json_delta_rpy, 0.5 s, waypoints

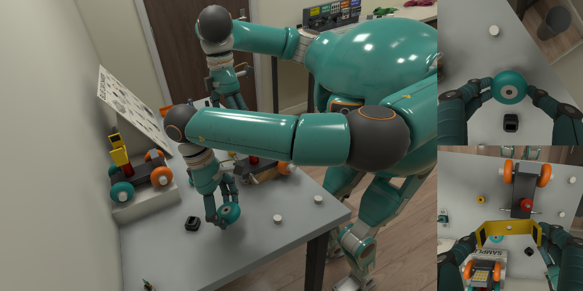R 479 -34 190, 0 -1 -100, -15 99 -1, 91, tips 0 -56 145, 12 52 147, -12 52 146. L 579 121 62, -16 13 -98, 63 78 0, 52, tips 0 34 145, 12 -35 147, -12 -35 146. Base. Camera 679 493 489, -24 -80 -54, -91 38 -16

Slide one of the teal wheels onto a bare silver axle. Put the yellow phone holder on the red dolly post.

{"right": {"position": {"x": -41.0, "y": 30.9, "z": 10.8}, "rotation": {"roll": 0.3, "pitch": 0.2, "yaw": -8.2}, "grip": 0.60, "thumb": {"thumb_x": 0.0, "thumb_y": 4.7, "thumb_z": 0.1}, "index": {"index_x": 0.0, "index_y": -4.7, "index_z": 0.1}, "middle": {"middle_x": 0.0, "middle_y": -4.1, "middle_z": 0.0}}, "left": {"position": {"x": -15.8, "y": 1.7, "z": 7.3}, "rotation": {"roll": 6.5, "pitch": 7.7, "yaw": 18.8}, "grip": 0.30, "thumb": {"thumb_x": 0.0, "thumb_y": -17.9, "thumb_z": -3.9}, "index": {"index_x": 0.0, "index_y": 15.7, "index_z": -3.0}, "middle": {"middle_x": 0.0, "middle_y": 14.7, "middle_z": -2.9}}, "base": {"forward": 0.3, "left": -0.4, "turn_left": 0.0}}
